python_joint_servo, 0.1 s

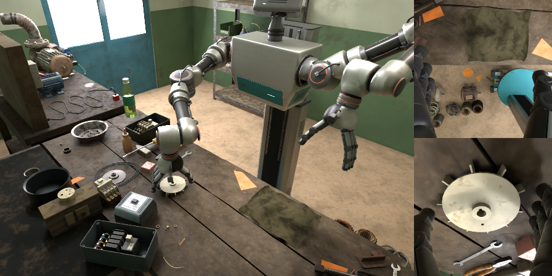R joints 80 -9 -94 50 84 -92 92, 650 33 29, -9 -15 -98, 85 -53 0, 126, tips 0 -74 145, 23 72 147, 0 71 147, -23 71 147. L joints 22 131 -32 123 -57 51 -83, 383 463 271, 30 -5 -95, 0 -100 6, 126, tips 0 76 145, 23 -74 146, 0 -74 147, -23 -73 146. Torso joints 637. Base. Camera 1111 755 757, -56 -63 -53, -75 66 0
right.servo_j([1.397, -0.165, -1.644, 0.874, 1.473, -1.603, 1.608])
right.gripper.move(0.126)
right.move_thumb(0.000, -0.074, 0.145)
right.move_index(0.023, 0.072, 0.147)
right.move_middle(0.000, 0.071, 0.147)
right.move_ring(-0.023, 0.071, 0.147)
left.servo_j([0.380, 2.291, -0.555, 2.141, -0.995, 0.882, -1.447])
left.gripper.move(0.126)
left.move_thumb(0.000, 0.076, 0.145)
left.move_index(0.023, -0.074, 0.146)
left.move_middle(0.000, -0.074, 0.147)
left.move_ring(-0.023, -0.073, 0.146)
torso.move(0.637)
base.move(0.000, 0.000, 0.000)

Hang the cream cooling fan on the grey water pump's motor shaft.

right.servo_j([1.389, -0.168, -1.647, 0.870, 1.467, -1.596, 1.607])
right.move_thumb(0.000, -0.073, 0.145)
right.move_index(0.023, 0.071, 0.147)
left.servo_j([0.381, 2.290, -0.555, 2.141, -0.995, 0.882, -1.448])
left.move_ring(-0.023, -0.074, 0.146)
